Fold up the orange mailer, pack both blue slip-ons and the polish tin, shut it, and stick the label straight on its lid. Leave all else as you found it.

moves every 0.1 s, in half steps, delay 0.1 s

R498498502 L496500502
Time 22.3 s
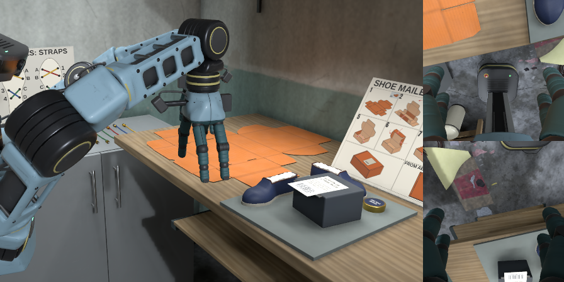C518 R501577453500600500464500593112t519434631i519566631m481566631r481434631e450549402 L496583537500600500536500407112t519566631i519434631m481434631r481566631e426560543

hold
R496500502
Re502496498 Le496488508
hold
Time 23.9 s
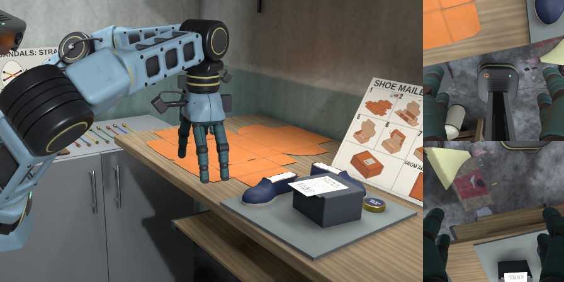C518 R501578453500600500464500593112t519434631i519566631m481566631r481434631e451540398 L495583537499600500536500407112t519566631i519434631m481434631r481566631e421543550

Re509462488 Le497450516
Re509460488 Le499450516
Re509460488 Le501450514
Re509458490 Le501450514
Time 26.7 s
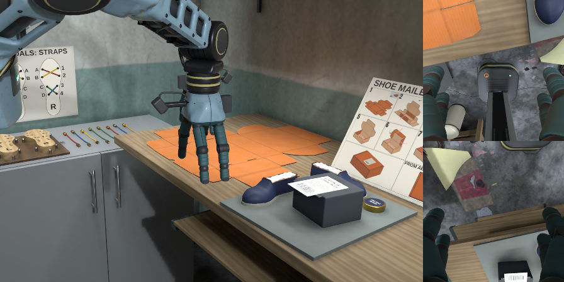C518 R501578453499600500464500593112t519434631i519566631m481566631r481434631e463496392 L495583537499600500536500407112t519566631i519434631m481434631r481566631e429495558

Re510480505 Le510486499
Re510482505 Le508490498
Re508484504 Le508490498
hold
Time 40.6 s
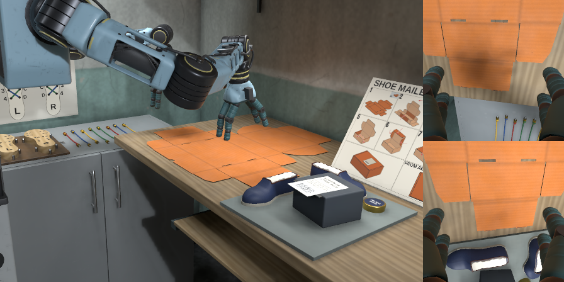C518 R526593564512599509583485554112t519434631i519566631m481566631r481434631e493547488 L470593649513599508418515444112t519566631i519434631m481434631r481566631e387546647

R637528549526500460500 L593526613525500462500
R638530548526500460500 L593530613528500461500
R638534548527500456500 L593534613530500459500
R634542546528500452500 L592542610534500454500
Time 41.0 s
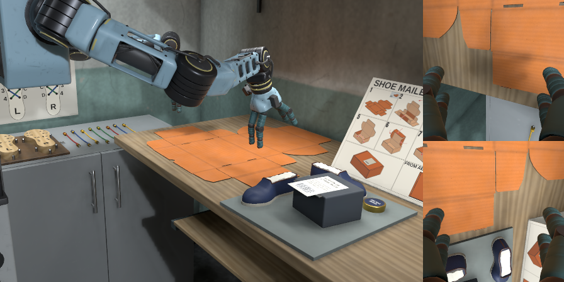C518 R552598574532592523577461550112t519434631i519566631m481566631r481434631e492547496 L488598669533592520424539448112t519566631i519434631m481434631r481566631e394547644

R623550543529500451500 L584550602534500454500
R587558531521500461500 L558560572528500465500
R549562516 L533564540
R519556506 L512556515
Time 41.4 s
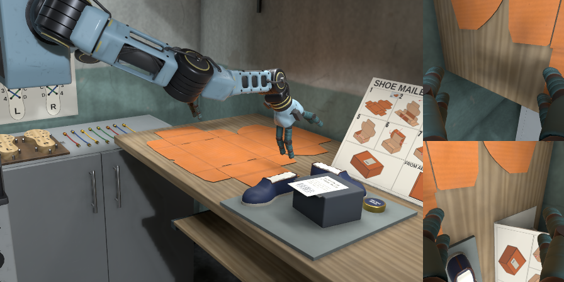C518 R573605582551578535565438543112t519434631i519566631m481566631r481434631e490548509 L503605686552578534436562456112t519566631i519434631m481434631r481566631e404547637

R503546499 L499544502
R493532496 L493532496
R489522494e482482547 L492520493
Re488488530 L492510493e524488478
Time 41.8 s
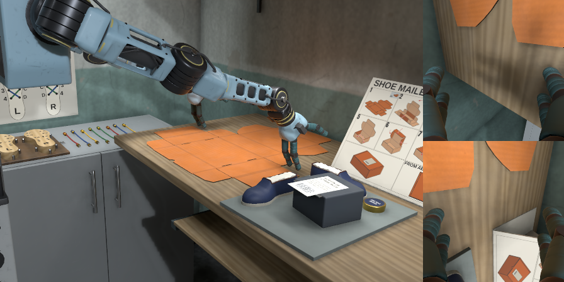C518 R576614583555574537562433541112t519434631i519566631m481566631r481434631e486546521 L505614689556574537438567458112t519566631i519434631m481434631r481566631e413546630

Le517490487
hold
Rr500498499
Rt500498499r500497499 Lt500502499r500503499
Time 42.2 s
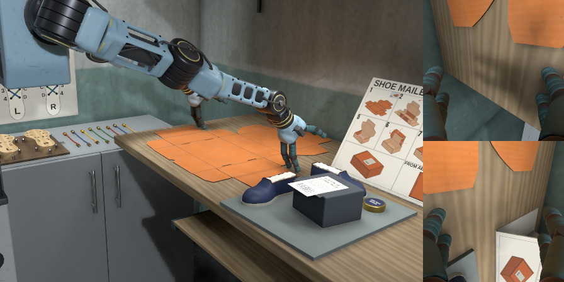C518 R575615582556574537562433541112t518436632i519566631m481566631r481436632e484544525 L504615689556574537438567459112t518564632i519434631m481434631r481564632e415545627

Rt500497499 Lt500503499
R497500495r500496499e506510483 L496500494e489508507
R495498490t500496499e517524449 L494498492r500504499e469520524
R485500482r500496498e524536413 L486498485t500504499e442532542
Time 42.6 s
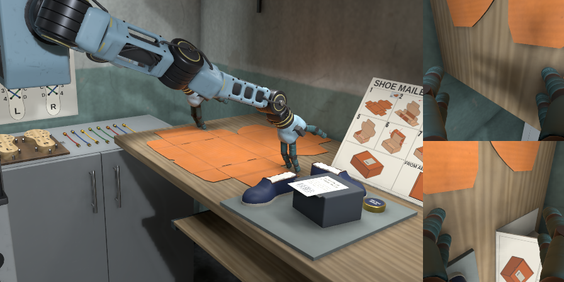C518 R575615583556574537562433541112t518435632i519566631m481566631r481435632e485544524 L505615689555575537438567458112t518565632i519434631m481434631r481565632e416545627

R470500475e524542394 L474498477r500504498e421536554
R452500467r500500499e518540388 L456500467
R442500460e512534388 L442500460t501502499r500501499
R431500454t500498498r500500501 L430502452r500499500
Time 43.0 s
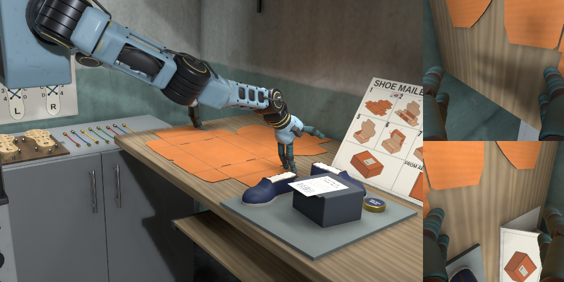C518 R572614579556575537562433541112t518434632i519566631m481566631r481433630e488550509 L501614686555574538438567458112t518567631i519434631m481434631r481568630e405550635

R423500447 L421502447
R414500442r500501501 L412500442t500501499
R409500438 L407500438
R407500438 L406500435
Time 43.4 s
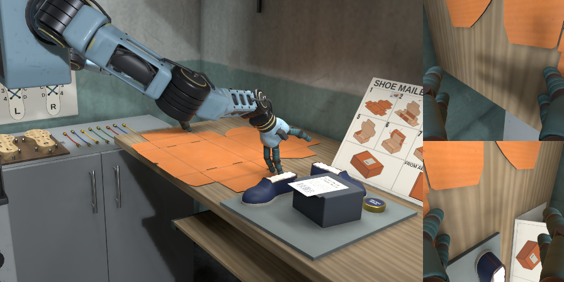C518 R560614571556574537562433541112t518434630i519566631m481566631r481434632e489554491 L489614678555574538438567458112t519566631i519434631m481434631r481567631e388554642

R407500438t500499500 L406500435
R412500442 L411500439
R419500446 L415500445
R428500451t500499500 L426500450
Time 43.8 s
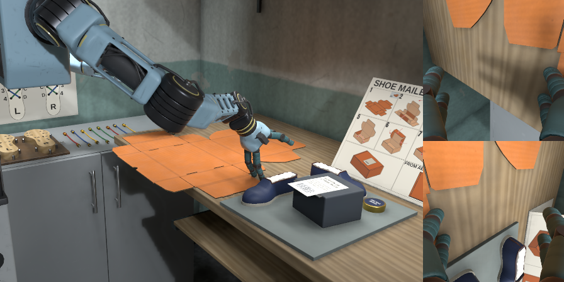C518 R546614562556574537562433541112t519434631i519566631m481566631r481434632e486556475 L475614668556574538439567459112t519566631i519434631m481434631r481567631e371556646

R438500458e488486448 L436502458
R450500467500498500500t500499500 L451502465t499501500
R466500476 L464500475
R478500484 L476500484
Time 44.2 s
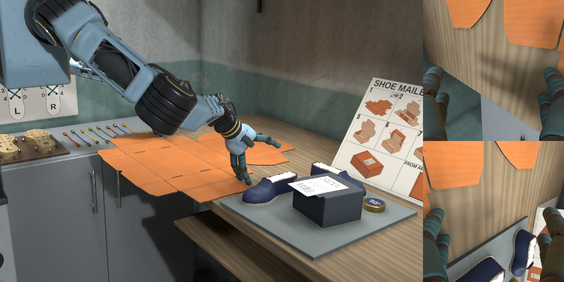C518 R537614556556574537562433541112t518434631i519566631m481566631r481434632e483554466 L466614662556574537438567458112t518566631i519434631m481434631r481567631e362555646

Lt500501499
hold
Rt500498499
hold
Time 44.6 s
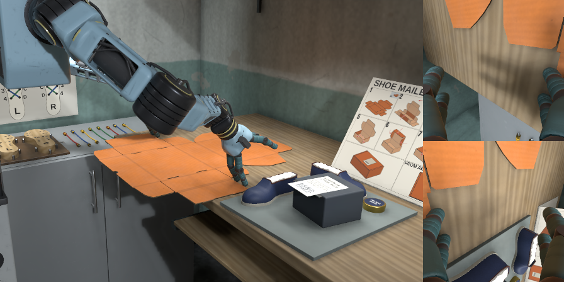C518 R535615555555574538561433542112t519434631i519566631m481566631r481435632e482553463 L464615660555574537438567458112t518566631i519434631m481434631r481566631e359554647

hold
R498486499t500503500i500495500m500495500r500504499 L498486499
R492474499t500512500i500488500m500488500r500511499 L502474494499500502500
R460470493492498504500t500512500i500488500m500488500r500511500 L515470461488498517500e538494506
R420476486483498507500t500511500i500489500m500489500r500511500 L529478419476496534500t500500501e578506498
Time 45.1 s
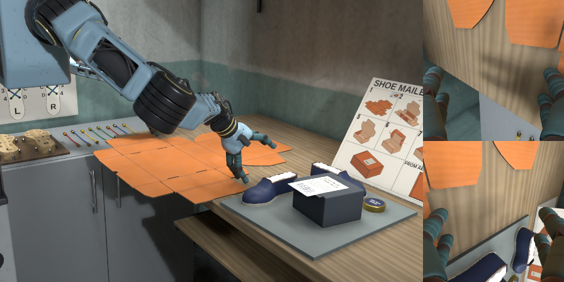C518 R534613555555574538561433542101t519442632i519559632m481559632r481441631e483553463 L464613660555575537438566458112t518567630i519434631m481434631r481566631e359554647

R391486479475496511500t500511500i500489500m500489500r500512500 L540492385466496546500t500499501e612516486
R377496476473494512500t500511500i500489500m500489500r500511500 L544506367464500551500
R372502475473494512500t500511500i500489500m500489500r500511500 L544514361464502553500
R370506474475494511500t500511500i500489500m500489500r500511500 L541522358464504553500
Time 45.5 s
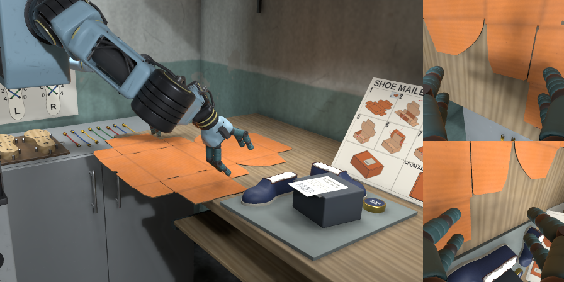C518 R518610552551581529564442551074t519456631i519546631m481546631r481454631e482551461 L469612643535591524426542448112t518566631i519434631m481434631r481567631e373555646

R367508475475492511500t500511500i500489500m500489500r500511500 L539530361463504555500
R367510475473492512500t500510500i500489500m500489500r500511500 L536538371464502553500
R367514475473492512500t500505500i500495500m500495500r500505500 L524542407472502539500
R368516478473492512500t500503500i500495500m500495500r500505500e490534530 L511542447
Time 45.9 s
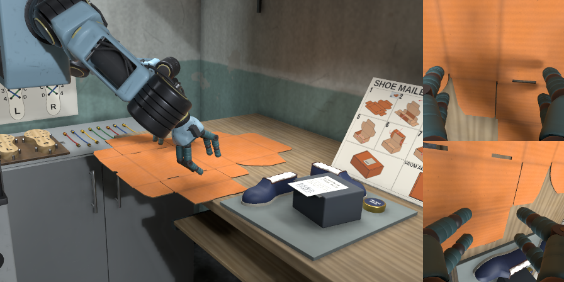C518 R498612547545587520564453561049t519468631i519534632m481534632r481466631e480554461 L475618622507600505418508444112t518566631i519434631m481434631r481567631e394559636

R366516479473490510500t500506499i500492499m500492499r500508499 L501538479
R365514483473490510500t500501500i500497500m500497500r500503500 L497534495
R364514485475488506500 L496528499500500500500
R365514487480486504500i500502500m500502500 L497524501
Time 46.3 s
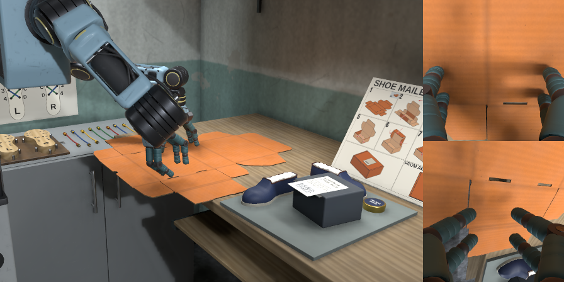C518 R477615544539592510563466570041t519472631i519528631m481528631r481471631e478559465 L476624617500600500417500444112t518566631i519434631m481434631r481567631e401560630

R365516494488484498500t500499500r500499500
R368520503498482493500e460552546 Lr500499501
R374526519515484488500e455550540 L498510499
R384532538533484483500e455544529
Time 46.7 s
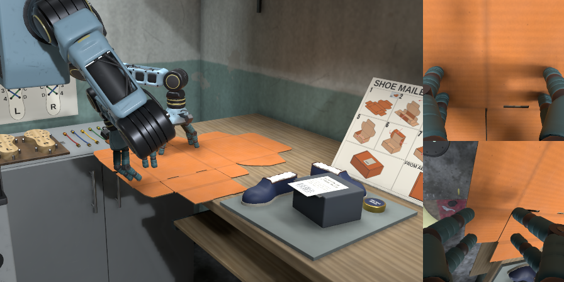C518 R459617543539592507557470576044t519470631i519530631m481530631r481470631e473568472 L476625617500600500417500444112t518566631i519434631m481433631r481567631e401560629

R398534553554486482500e458534513
R414534562571486481500e464524501 Lt501499500
R438530568582484483500e476512490
R459526567583482485500e487504489 Lr500498500
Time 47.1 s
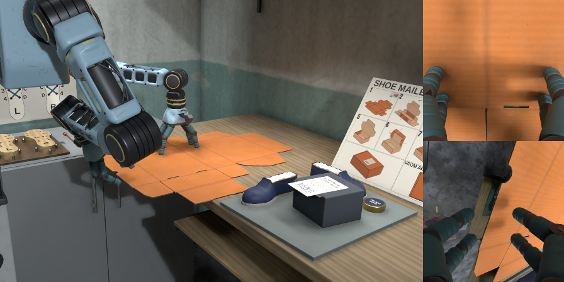C518 R441623552548581535546443568044t519470631i519530631m481530631r481470631e466574476 L476625617500600500417500444112t518566631i519434631m481434631r481567631e401560629

R486516556562484491500 Lr500498501
R508506545 Lm500501501
R524498535515494499500 Li500501501r500498501
R528496530 Lr500497501
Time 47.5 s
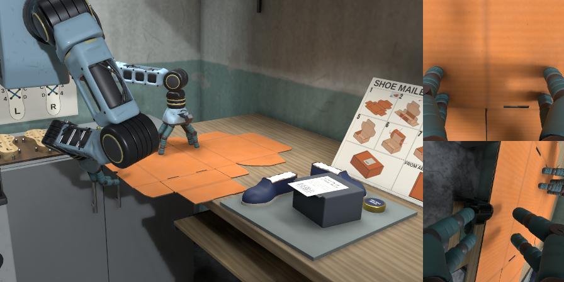C518 R438625561549562561538422549044t519470631i519530631m481530631r481470631e464575475 L476625617500600500417500444112t519566631i519433631m481433631r481567631e401560629

R523496520
Lt500499501
Li500502500m500502500
hold
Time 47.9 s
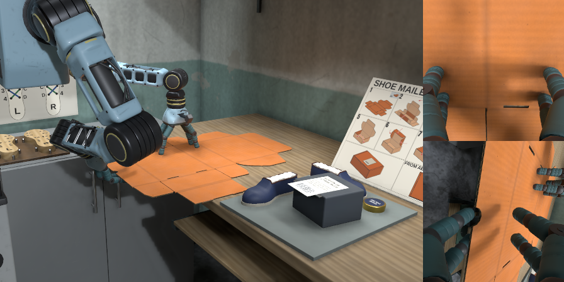C518 R442625565548562562538421549044t519470631i519530631m481530631r481469631e466574476 L476625617500600500417500444112t519566631i519433631m481433631r481567631e401560629

Lr500497501
hold
R500492500r500502500
R502476501
R503458503 Lr500496502
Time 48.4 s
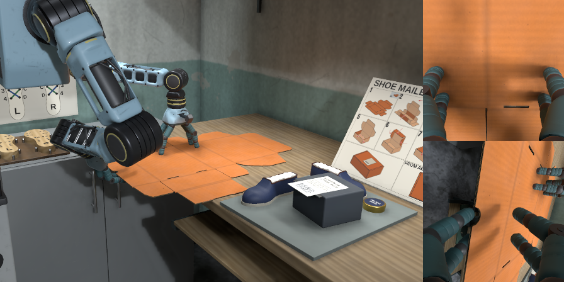C518 R442624565548562562538421549044t519470631i519530631m481530631r481469631e466574476 L476625617500600500417500444112t518567631i519434631m481434631r481567631e401560629

R508442507497500501500r500503499e516490503
R515432511r500504499e522488509 Li500502501m500502501
R525428519495500503500
R537432527492500504500r500507499
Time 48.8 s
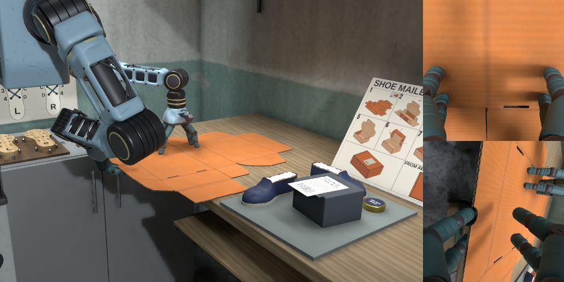C518 R443617565548562562539422549044t519470631i519530631m481530631r481466631e468573476 L476625617500600500417499444112t518567631i519434631m481434631r481567631e402560629

R551438538489500507500r500509499 Lt501498500
R563450546486500510500r500511499
R573464553483500513500r500513499 Lm500502501r500495501
R576484557477500518500r500514499e541474543
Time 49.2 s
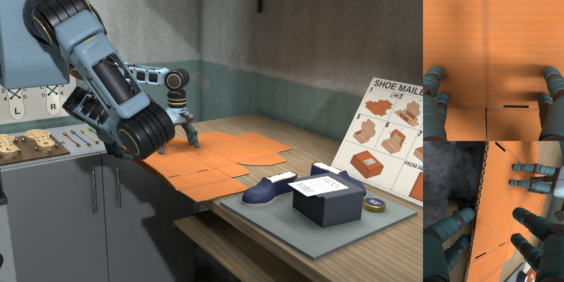C518 R449607570545567558542426553044t519470631i519530631m481530631r481464631e472570479 L476625617499600499417499444112t519566631i519433631m481434631r481566631e402560628

R575502559472500520500r500514498 Lt500499501i500502502
R570518555468500525500r500514498 Li500503502
R563528550466500527500r500514498 Lr500496502
R551534542468498525500 Lm500503502
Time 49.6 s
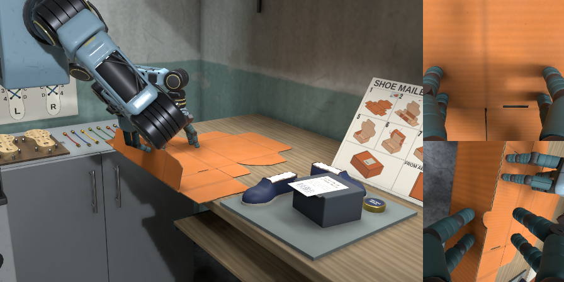C518 R461607578538579548549439563044t519470631i519530631m481530631r481468631e478567486 L476625617500600500418500443112t519565631i519432631m481433631r481565631e402560629

R540534532474498523500
R529530522479498518500 Li500504501
R518524514485500512500r500506499 Lt499500500m500504501
R513520511r500505500 Lr500497501
